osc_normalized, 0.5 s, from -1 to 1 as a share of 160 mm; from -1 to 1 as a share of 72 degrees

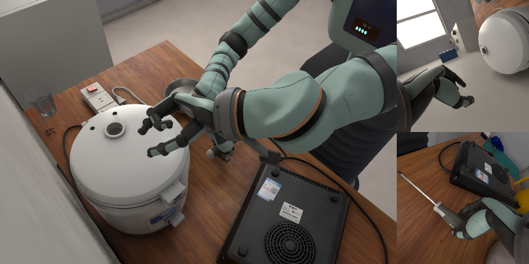R 470 -140 41, -10 -29 -95, 8 95 -29, 23, tips 13 20 105, 20 56 105, 5 56 105. L 724 -47 426, 85 -25 -47, 28 96 0, 15, tips 13 -20 104, 13 -59 105, 5 -37 62. Camera 834 185 778, -39 -45 -80, -76 65 1

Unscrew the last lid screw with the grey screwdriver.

[0.100, -0.047, 0.595, -0.060, -0.237, -0.038, 0.79, 0.000, 0.000, 0.000, 0.000, 0.000, 0.000, 0.000, 0.000, 0.000, -0.002, -0.001, 0.001, 0.000, 0.000, 0.000, 0.63, 0.000, 0.000, 0.000, 0.000, 0.000, 0.000, 0.000, 0.000, 0.000]
